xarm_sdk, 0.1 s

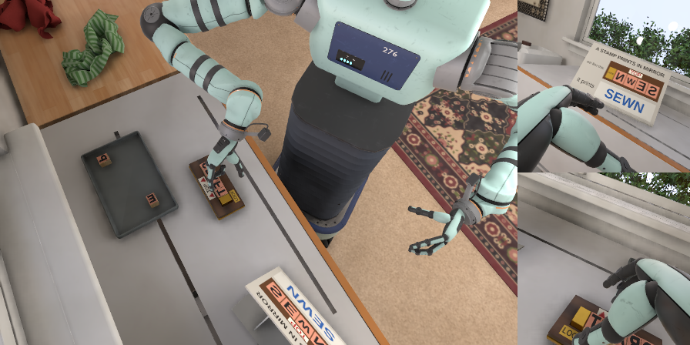R 450 -171 881, 26 38 -88, 86 -50 4, 46, tips 12 -1 105, 13 79 106, 5 37 62. L 329 273 882, 33 -87 -36, -94 -33 -9, 81, tips 13 10 103, 18 -89 104, 3 -89 105. Base. Camera 731 44 1673, -39 -18 -90, -50 87 4
right.set_servo_cartesian([449.5, -170.6, 881.0, 177.6, -27.7, 60.8])
right.set_gripper_position(488)
right.move_thumb(12.3, -0.9, 104.7)
right.move_index(12.6, 79.4, 105.5)
right.move_middle(5.5, 36.5, 62.0)
left.set_servo_cartesian([328.8, 273.0, 881.9, -166.6, -68.4, -83.4])
left.set_gripper_position(850)
left.move_thumb(12.7, 10.3, 103.3)
left.move_index(17.8, -89.0, 104.3)
left.move_middle(3.4, -89.5, 105.3)
base.move(0.0, 0.0, 0.0)

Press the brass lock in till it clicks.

right.set_servo_cartesian([437.4, -172.8, 899.6, 177.6, -27.6, 60.8])
right.set_gripper_position(507)
right.move_thumb(12.5, -2.3, 104.6)
right.move_index(12.7, 80.3, 105.4)
right.move_middle(5.5, 36.6, 61.9)
left.set_servo_cartesian([328.8, 273.0, 882.1, -166.5, -68.4, -83.5])
base.move(0.0, 0.1, 0.0)
